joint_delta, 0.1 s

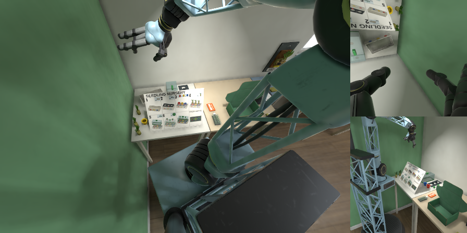R joints -24 -11 -32 117 31 47 -99, 608 24 525, 51 40 -77, 13 84 52, 85, tips 0 -56 176, 30 123 158, 0 53 178, -30 123 158. Torso joints 503. Base. Camera 4 170 843, 51 -26 -82, -46 -89 0

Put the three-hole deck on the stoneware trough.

R511487500543588424590500t500500500i500502498m500500500r500502498 B500500500
